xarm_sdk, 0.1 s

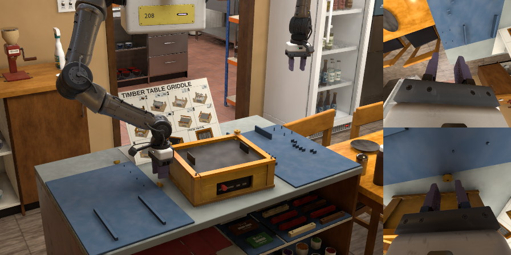R 324 -87 61, 1 -3 -100, -97 -25 0, 33. L 60 559 335, 1 0 -100, -19 -98 0, 36. Base. Camera 1774 -363 846, -89 24 -38, 26 97 0
right.set_servo_cartesian([323.8, -87.1, 61.0, 180.0, -1.7, -75.5])
right.set_gripper_position(300)
left.set_servo_cartesian([60.4, 559.4, 334.7, -179.9, -0.4, -11.2])
left.set_gripper_position(323)
base.move(0.0, 0.0, 0.0)

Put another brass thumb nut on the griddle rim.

right.set_servo_cartesian([323.2, -87.3, 53.5, 179.6, -1.3, -75.5])
base.move(0.2, 0.0, 0.0)
